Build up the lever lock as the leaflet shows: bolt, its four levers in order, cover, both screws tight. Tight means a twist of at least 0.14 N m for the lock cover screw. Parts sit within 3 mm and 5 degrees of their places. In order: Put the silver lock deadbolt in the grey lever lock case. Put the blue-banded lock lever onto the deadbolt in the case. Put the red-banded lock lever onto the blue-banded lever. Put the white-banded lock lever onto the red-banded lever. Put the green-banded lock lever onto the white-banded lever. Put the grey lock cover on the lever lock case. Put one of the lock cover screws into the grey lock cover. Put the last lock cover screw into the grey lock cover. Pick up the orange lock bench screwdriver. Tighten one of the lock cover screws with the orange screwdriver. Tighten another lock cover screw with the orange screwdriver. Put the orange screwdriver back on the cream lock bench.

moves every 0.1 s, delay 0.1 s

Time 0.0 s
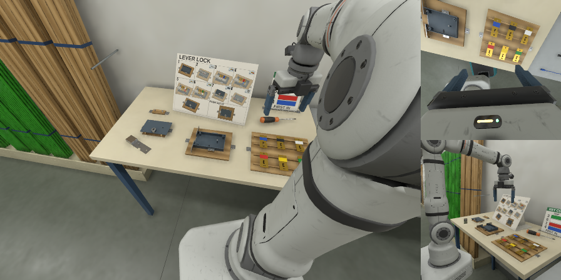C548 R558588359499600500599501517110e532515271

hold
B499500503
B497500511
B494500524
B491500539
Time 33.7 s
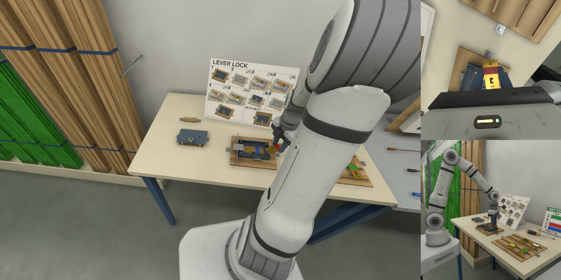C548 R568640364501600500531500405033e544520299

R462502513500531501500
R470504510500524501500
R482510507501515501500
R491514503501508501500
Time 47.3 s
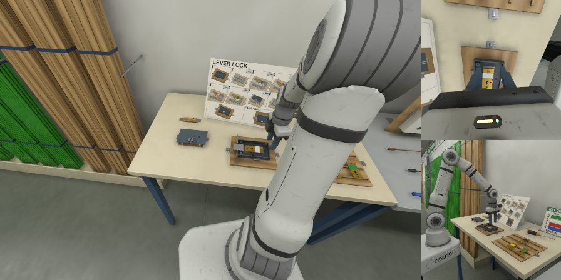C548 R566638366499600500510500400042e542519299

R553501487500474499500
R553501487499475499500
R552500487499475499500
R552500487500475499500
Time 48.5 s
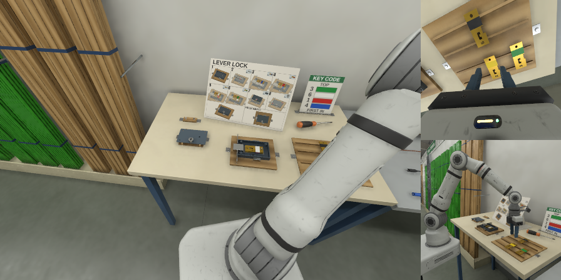C548 R631638351499600500593501464042e571528302

R537510491499481499500
R523515494500489499500
R511518498500495499500
R503514499
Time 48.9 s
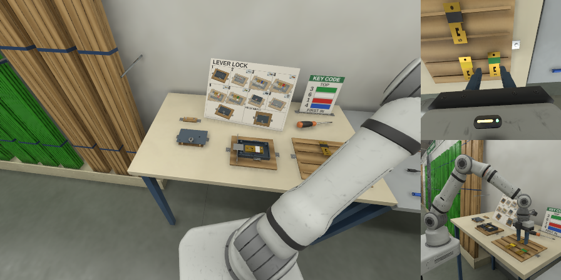C548 R647642347499600500599501490042e581534303

R500507500
R500502500
hold
hold
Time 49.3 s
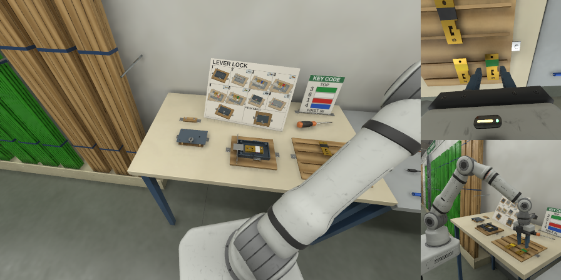C548 R648646347500600500600500491042e583536304

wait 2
R501504501
R502508503500501500500
R503513504
R503515504501502500500
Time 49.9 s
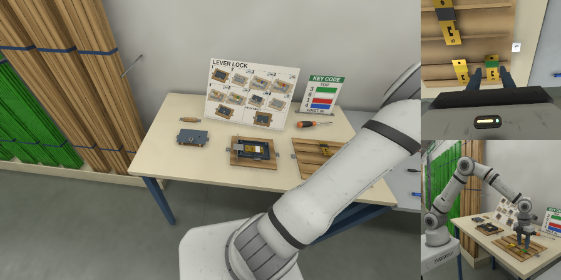C548 R648647348500600500600500491042e584536305

R502514502
R501510501500500500460
R500506500500500500460
R500502500500500500460
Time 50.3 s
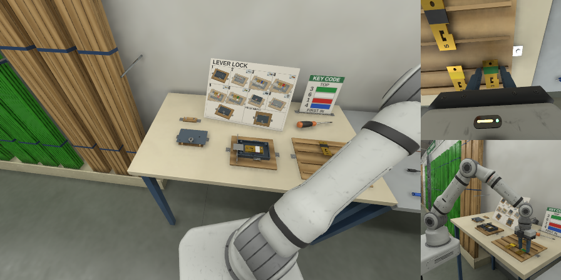C548 R649653349500600500599500489042e587539307

R500500500500500500463
hold
R500500500
R500499500
R500494500
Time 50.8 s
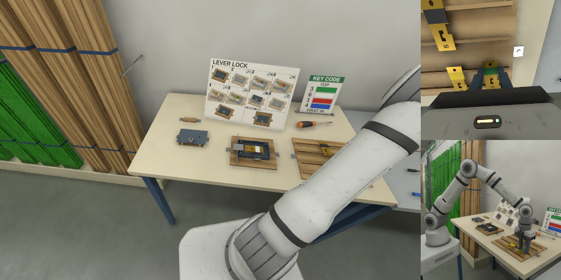C548 R649653349500600500599500489033e587539307

R499485500
R495472501500502500500
R488464502500506500500
R471473506500514500500
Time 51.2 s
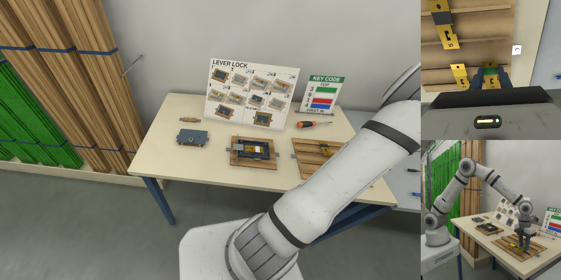C548 R648648349500600500599500488033e584537305

R454489511500522500500
R444499513500526500500
R444499513500526500500
R444499512501526501500
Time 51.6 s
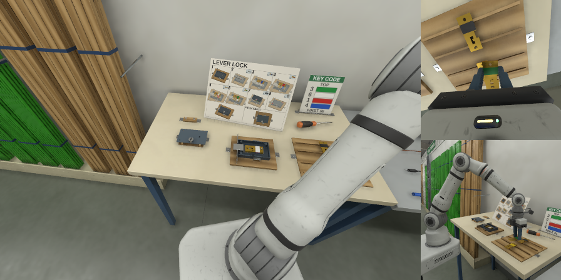C548 R631641353501600500592499461033e572529303

R444500513501527501500
R444500513501527501500
R444499513500526501500
R444499513500526501500
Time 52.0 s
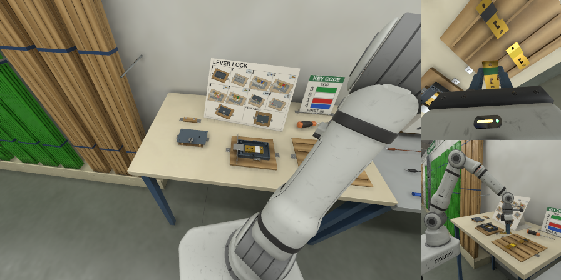C548 R608641358501600500571500430033e560524302

R444500513500527501500
R444500513501527501500
R444500513501526501500
R444500513501526501500
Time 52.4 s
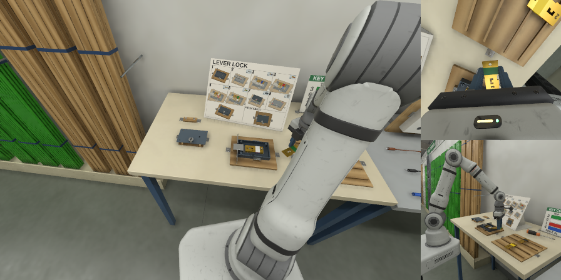C548 R585641363500600500539500408033e550521301

R445500513500526501500
R448500512500525501500
R453502511501522501500
R467508508501515501500
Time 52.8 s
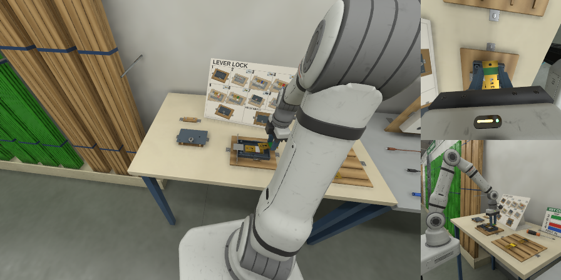C548 R562641367500600500503500400033e542520301

R482514505500509501500
R494514503
R498509501500501500500
hold
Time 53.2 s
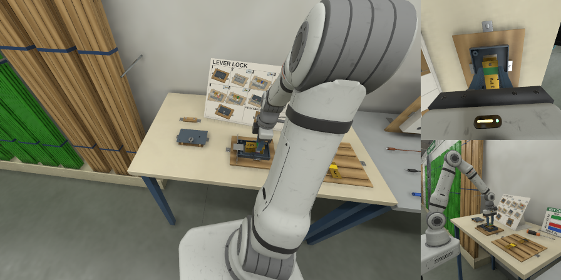C549 R552645369500600500487500401033e539521305

hold
hold
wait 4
R500502500
R500504500500501500500
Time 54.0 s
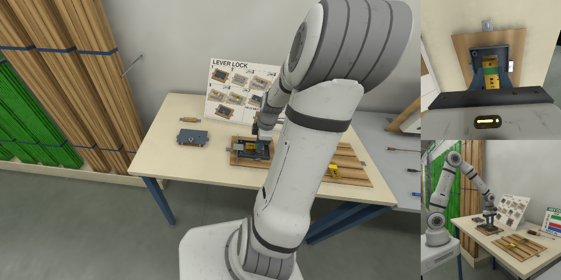C548 R552646369500600500487500401033e539521305

R500505500
R500504500
R500504500
R500503500
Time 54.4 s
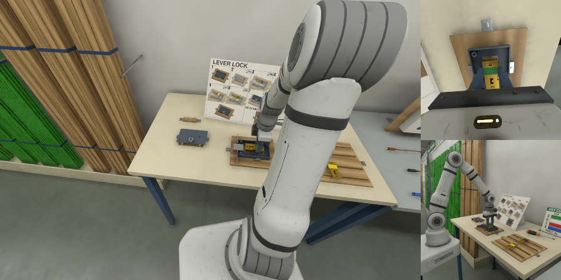C548 R552648370500600500487500401033e540522307

R500502500
hold
hold
hold
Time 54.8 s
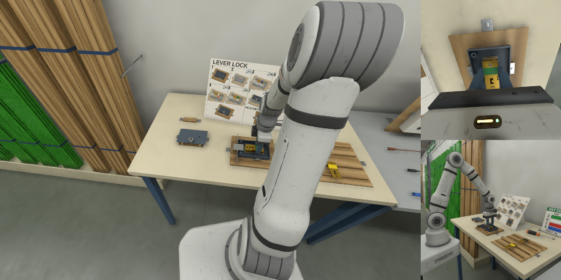C548 R552649370500600500487500401033e540522308

hold
R500502500
R500503500500500500510
R500503500500500500509
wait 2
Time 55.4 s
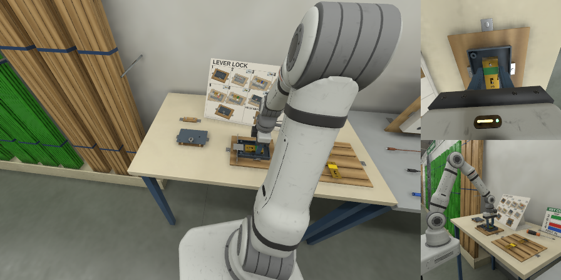C548 R552650370500600500487500401041e540522308

R500499499
R500494499
R500487500
R499475501
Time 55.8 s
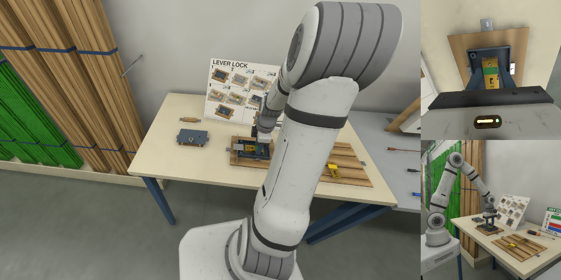C548 R552649369500600500487500401042e540522308

R494467502500500500540
R477475507500500500540
R459489512500500500540
R450498516500500500540
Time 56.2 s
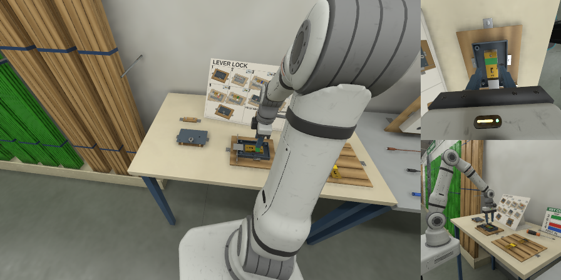C548 R548638371500600500487500401042e537520301

R449500516500500500540
R449500515500500501540
R448501516500500501539
R449500515
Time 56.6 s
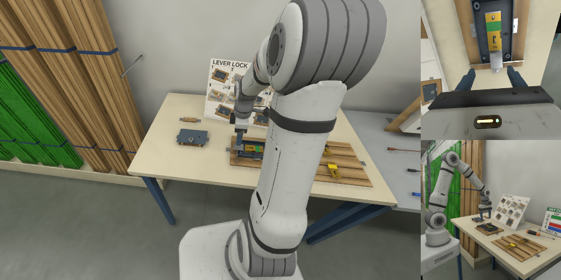C548 R528638377501600500487500401078e531521305

R449500515
R449500516
R449501516
R449501515
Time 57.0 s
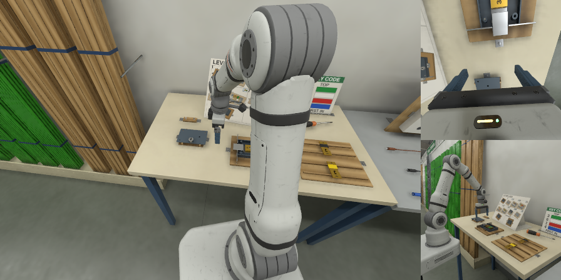C548 R509638382501600500487500401108e523524311

R450501515
R453505514
R458511513500499501500
R472516508
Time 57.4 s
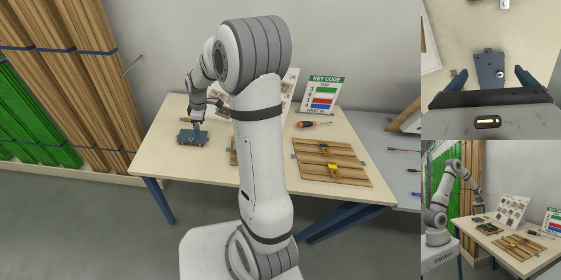C548 R488638389501600500487500401108e514528318

R487517504
R497513501
R499507500
hold
